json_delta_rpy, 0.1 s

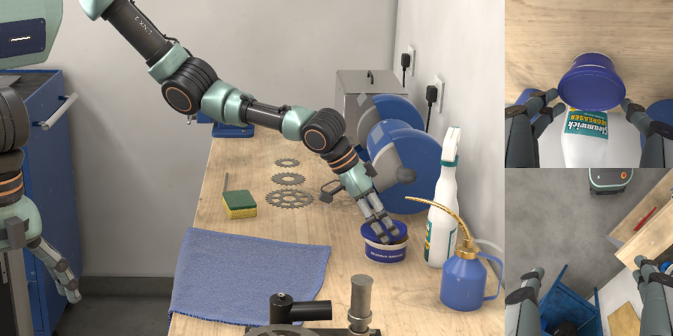R 657 -237 243, 0 0 -100, 0 100 0, 126, tips 0 -75 146, 12 74 147, -12 74 147. L 624 560 74, 46 34 -82, -67 74 -6, 85, tips 0 56 146, 12 -51 146, -12 -42 147. Camera 1372 -525 710, -67 64 -37, 69 72 0

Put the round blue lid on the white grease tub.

{"left": {"position": {"x": 0.1, "y": 0.0, "z": -1.9}, "grip": 0.56}}
